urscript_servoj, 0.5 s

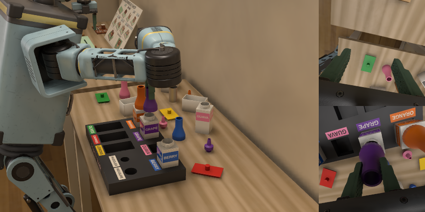R joints 114 57 -95 133 -86 89 -93, 346 -224 209, 1 -1 -100, 19 98 -1, 28. L joints 102 85 -66 119 99 -107 -64, 349 436 292, 0 0 -100, 99 -17 0, 71. Torso joints 477. Base. Camera -287 -1472 829, 43 80 -43, 88 -48 -1
servoj([1.9984, 0.9881, -1.6552, 2.3208, -1.5056, 1.5518, -1.6200]) # right
rq_move(191) # right
servoj([1.7825, 1.4750, -1.1531, 2.0728, 1.7319, -1.8746, -1.1214]) # left
rq_move(91) # left
set_torso([0.477])
set_base([0.000, 0.000, 0.0000])

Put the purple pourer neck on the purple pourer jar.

servoj([1.9777, 0.9798, -1.6642, 2.3347, -1.5279, 1.5369, -1.6138]) # right
rq_move(202) # right
servoj([1.7833, 1.4755, -1.1526, 2.0731, 1.7324, -1.8748, -1.1215]) # left
